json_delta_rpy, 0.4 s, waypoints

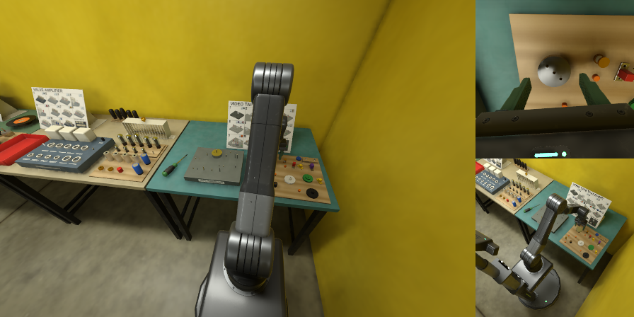R 606 -93 902, 0 0 -100, 8 -100 0, 76. Base. Head 8 43. Camera -86 11 1529, 72 10 -69, 14 -99 0

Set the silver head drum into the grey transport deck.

{"arm": {"position": {"x": 1.0, "y": 0.9, "z": -39.1}}}
